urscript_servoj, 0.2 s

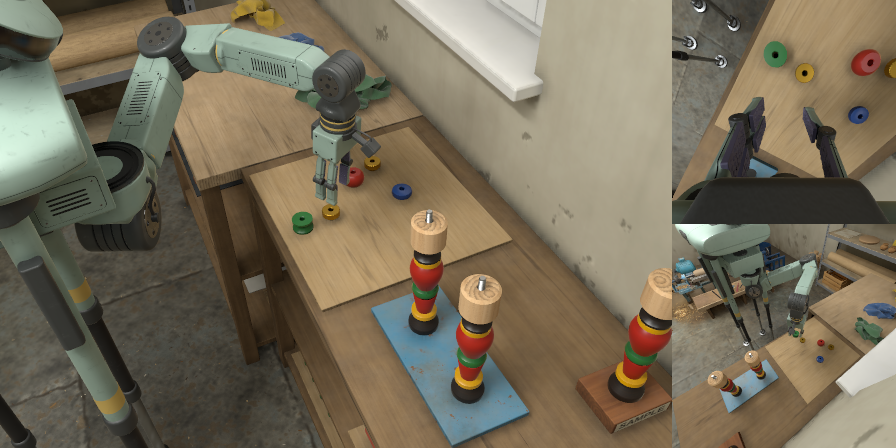R joints -61 108 78 118 69 97 1, 621 7 148, -5 9 -100, 87 49 0, 50. Torso joints 595. Base. Camera 217 -881 953, 30 67 -68, 89 -46 -6
servoj([-1.0589, 1.8793, 1.3649, 2.0640, 1.2036, 1.6979, 0.0207])
rq_move(150)
set_torso([0.595])
set_base([0.000, 0.000, 0.0000])

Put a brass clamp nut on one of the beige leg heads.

servoj([-1.1252, 1.8605, 1.3807, 2.0659, 1.2184, 1.6574, -0.0669])
